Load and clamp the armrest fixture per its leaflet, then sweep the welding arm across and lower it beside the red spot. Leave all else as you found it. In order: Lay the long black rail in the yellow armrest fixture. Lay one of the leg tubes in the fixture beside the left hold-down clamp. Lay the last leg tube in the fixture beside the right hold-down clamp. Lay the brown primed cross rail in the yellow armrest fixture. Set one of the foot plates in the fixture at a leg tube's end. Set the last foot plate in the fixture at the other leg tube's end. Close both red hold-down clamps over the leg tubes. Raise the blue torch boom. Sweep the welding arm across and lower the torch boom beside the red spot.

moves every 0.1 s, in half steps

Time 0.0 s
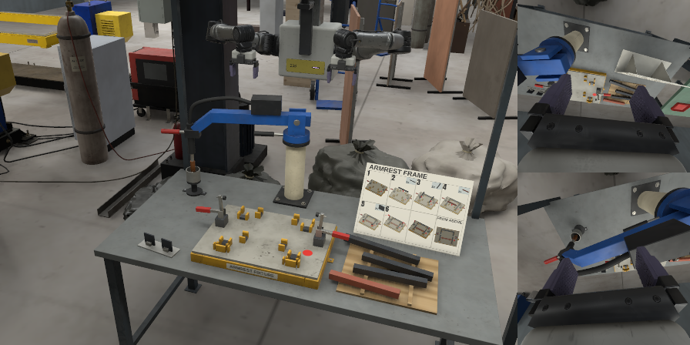C528 R482651766500600500595500468094e448618839 L586651743500600500595500468094e654618786

hold
R500496500 L500496500
R500486500e500486500 L500486500e500486500
R500472500e500472500 L500472500e500470500
R501458498e500458500 L500458500e500458500
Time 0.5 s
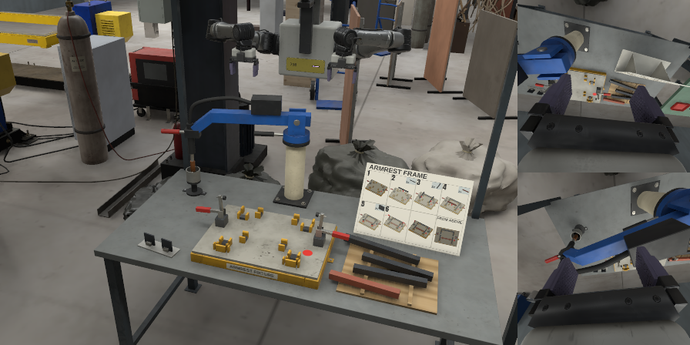C528 R482649766500600500595500468094e448615839 L586649743500600500595500468094e654615786

R500450500e502454501 L500450500e498454499
R500446500e503452499 L500446500e497454501
R500454500e500458500 L500454500e498458499
R500456500e500456500 L500456500e500456500
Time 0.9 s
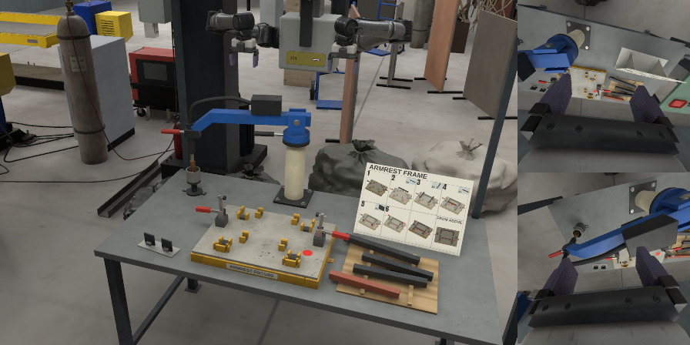C528 R482638766500600500595500468094e449606839 L586638743500600500595500468094e654605786

R500458500e500456500 L500456500e500456500
R500456500e500456500 L500454500e500456500
R500458500e500458500 L500458500e500458500
R500458500e500458500 L500460500e500458500
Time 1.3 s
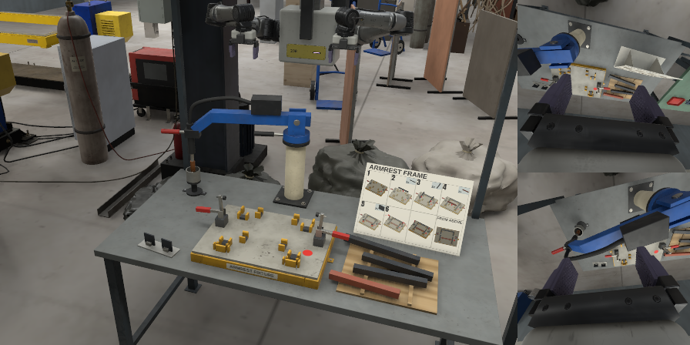C528 R482630766500600500595500468094e449597839 L586630743500600500595500468094e654596786

R500458500e500458500 L500458500e500458500
R500458500e500458500 L500458500e500458500
R500460500e500458500 L500460500e500458500
R500460500e500460500 L500462500e500458500
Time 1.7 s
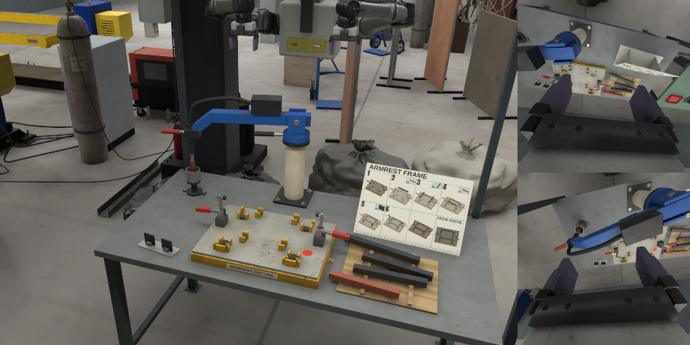C528 R482621766500600500595500468094e449588839 L586621743500600500595500468094e654588786

R500466500e498462499 L500466500e501462498
R500480500e497472501 L500478500e503472499
hold
hold
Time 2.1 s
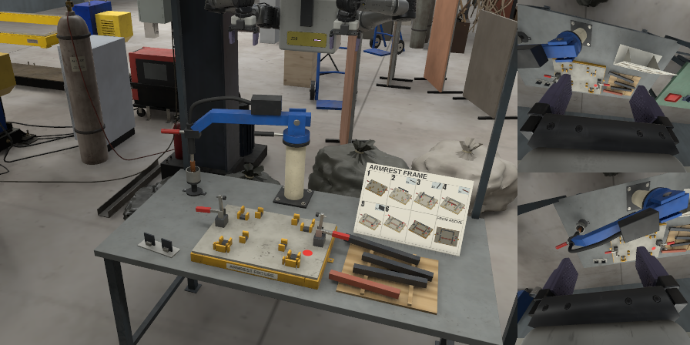C528 R482615766500600500595500468094e448582839 L586615743500600500595500468094e654582786

hold
R500496500
hold
B502500500
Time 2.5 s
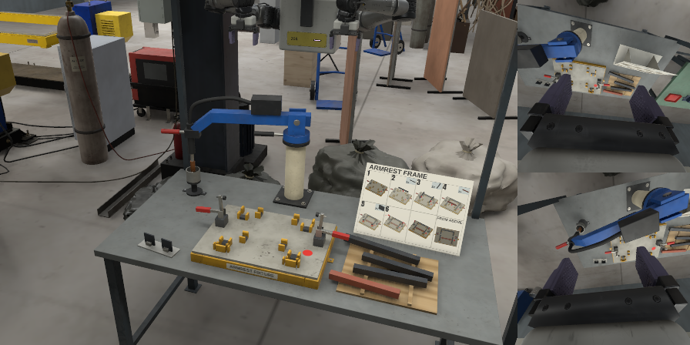C528 R482615766500600500595500468094e448582839 L586615743500600500595500468094e654582786

B509500500
B521500500
B535500500
B547500500
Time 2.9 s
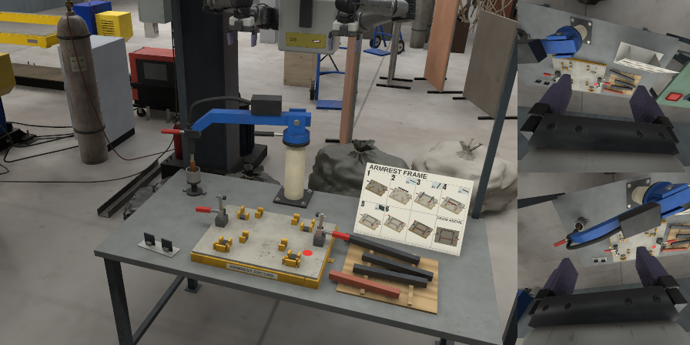C528 R480616759500600500595500468094e446582832 L584616736500600500595500468094e652582779

B556500500
B562500500
B566500500
B568500500
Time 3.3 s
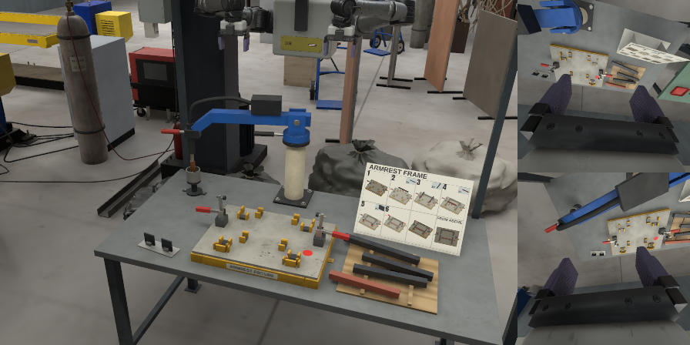C528 R472615735500600500595500468094e438582808 L576615712500600500595500468094e644582755

B567500500
B563500500
B555500500
B546500500
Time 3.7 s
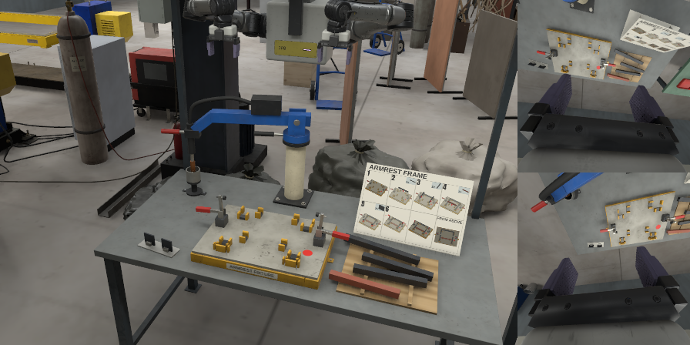C528 R464615713500600500595500468094e430582784 L568615689500600500595500468094e636582730

B536500500
B524500500
B511500500
hold
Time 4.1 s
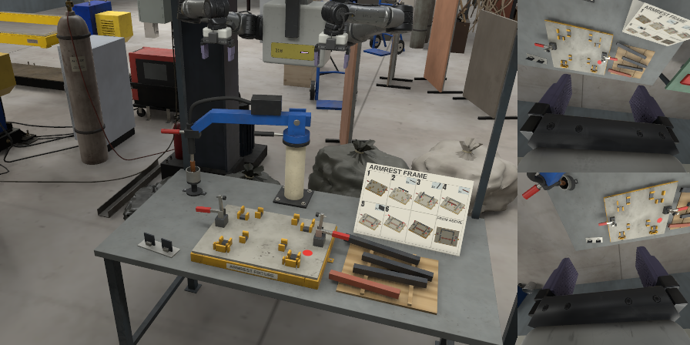C528 R460615700500600500595500468094e426582773 L564615676500600500595500468094e632582720

hold
hold
hold
hold
hold
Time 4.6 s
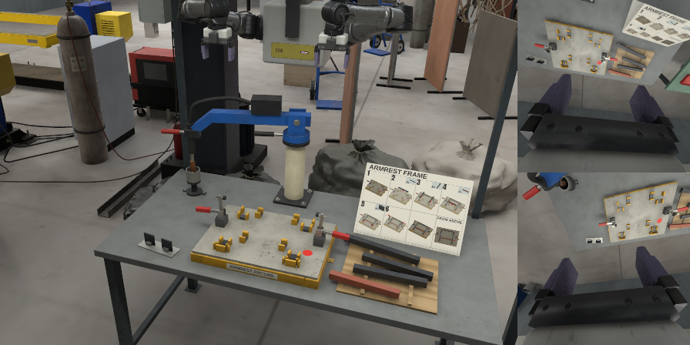C528 R460615700500600500595500468094e426582773 L564615677500600500595500468094e632582720

B505500501
B511500503
B518500505
B525499506
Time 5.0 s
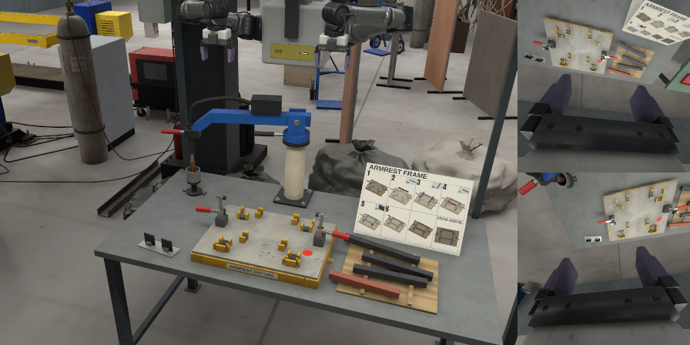C528 R460615696500600500595500469094e425582769 L564615674500600500595500469094e632582717

B531499507
B537500509
B542500511
B547499512
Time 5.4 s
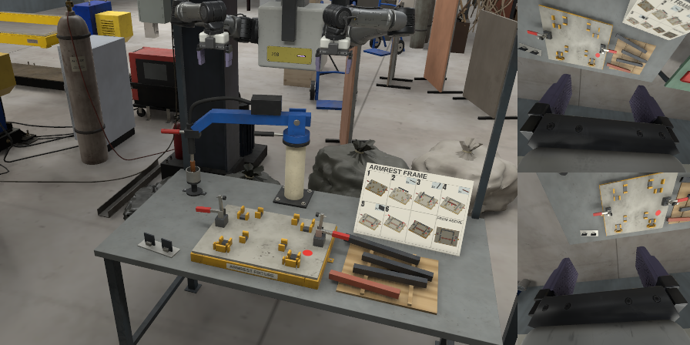C528 R458615678500600500596500471094e422582752 L563615658500600500596500472094e630582706

B552498513
B557497514
B561497515
B565496516
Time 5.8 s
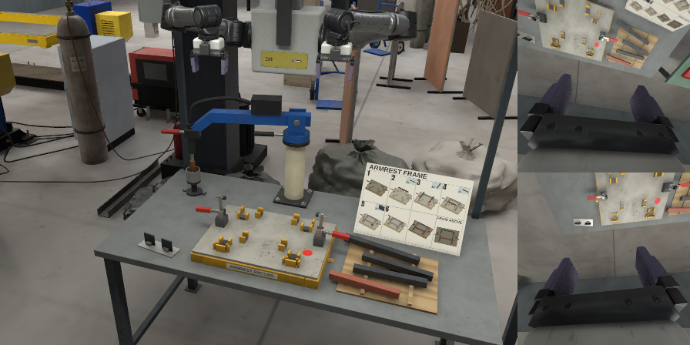C528 R456615655500600500597500475094e417582726 L562615640500600500597500475094e627582687

B569495517
B571494517
B573493518
B575491519
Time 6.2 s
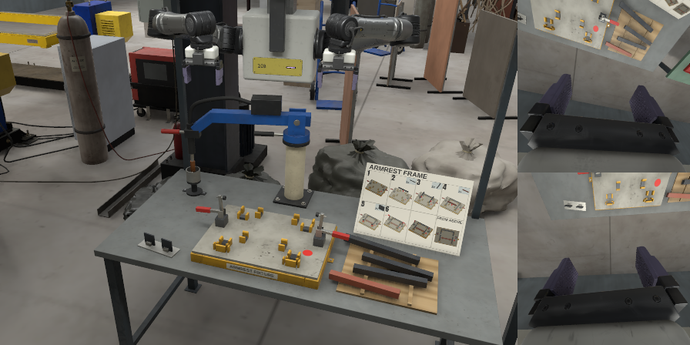C528 R454615624500600500598500480094e411582693 L560615614500600500598500480094e622582665

B576490519
B577490519
B577489519
B576487519
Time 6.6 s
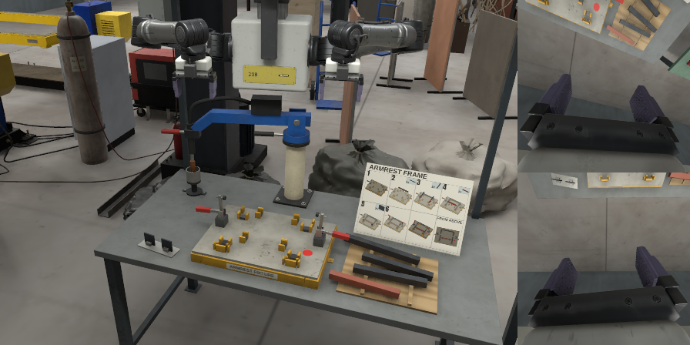C528 R452615590500600500599500485094e405582656 L558615585500600500599500485094e617582640

B574486518
B572486518
B570486518
B567485517
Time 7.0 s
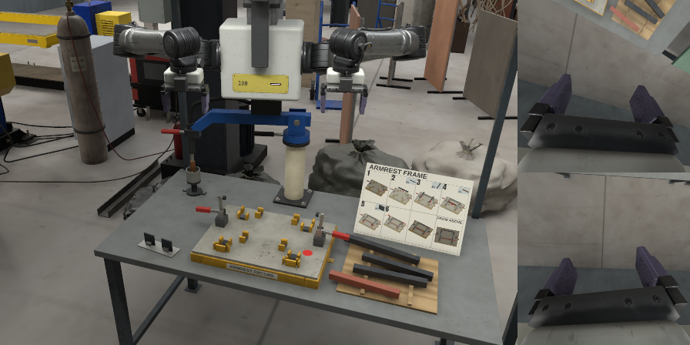C528 R449615554500600500600500491094e399582622 L555615556500600500600500491094e612582617

B564485516
B560485515
B556485514
B551486513
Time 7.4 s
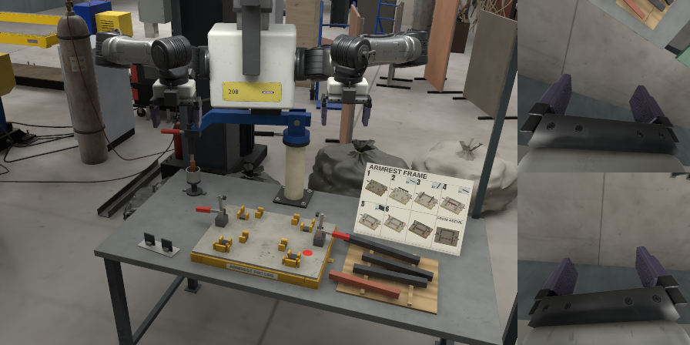C528 R447615529500600500600500495094e395582593 L553615535500600500600500495094e608582597

B547487512
B541488511
B535489509
B529491508
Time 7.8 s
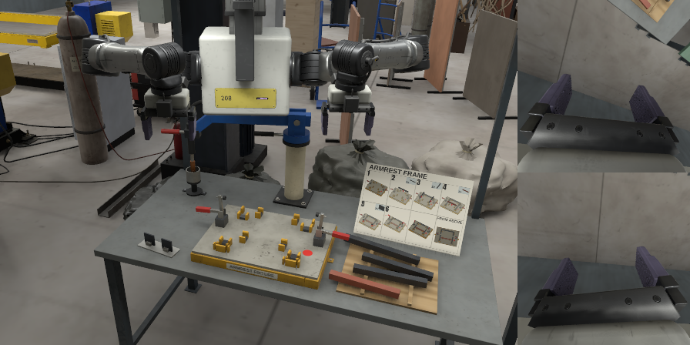C528 R446615511500600500600500498094e392582572 L552615520500600500600500498094e604582583

B524493506
B518495505
B512496503
hold
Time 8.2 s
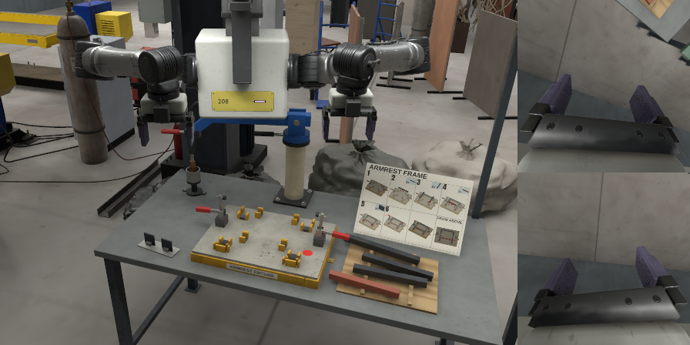C528 R446615504500600500600500499094e390582563 L552615514500600500600500499094e603582577

hold
hold
hold
hold
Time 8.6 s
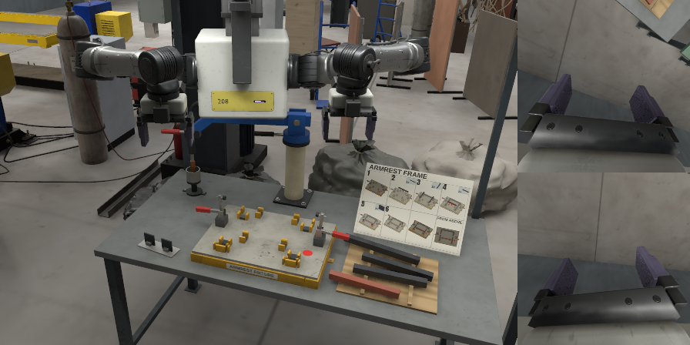C528 R446615504500600500600500499094e390582563 L552615515500600500600500499094e603582577

hold
R502506501501502498500
R504514502503504495500
R507526504505506491500
R512538506507510486500
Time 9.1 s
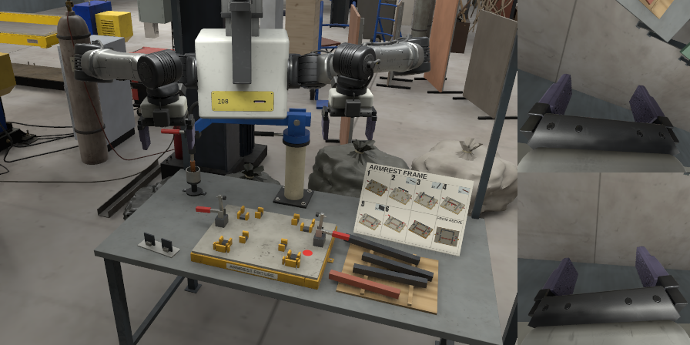C528 R446618504503600502600497497094e389584562 L552615515500600500600500499094e603582577

R516550508509512482500
R520560510512518477500
R524566515514522473500e479546498
R527574521518526469500e475550501
